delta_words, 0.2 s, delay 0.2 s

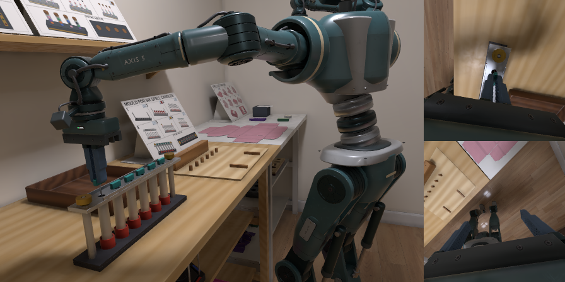R 378 -46 1398, 0 100 0, 80 0 60, 110. L -246 203 611, 1 100 1, -91 0 41, 7. Base. Camera 377, -1 23 97, 100 5 0

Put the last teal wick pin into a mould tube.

R right 0 L down 25 tipaway 0 close 7 B500500500
